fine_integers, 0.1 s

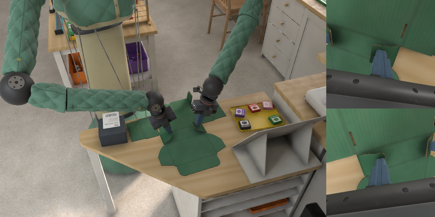R 638 83 43, 3 29 -96, 7 95 30, 0. L 653 223 40, -3 -30 -95, 13 94 -31, 0. Camera 1491 -292 1068, -67 28 -69, 42 91 -5
63769,8285,4286,1176,30805,4647,0,65281,22314,3979,-2109,-30865,4840,0

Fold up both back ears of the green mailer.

63419,7313,8053,-1880,30768,3632,0,65080,22886,7014,-4955,-30821,4608,79
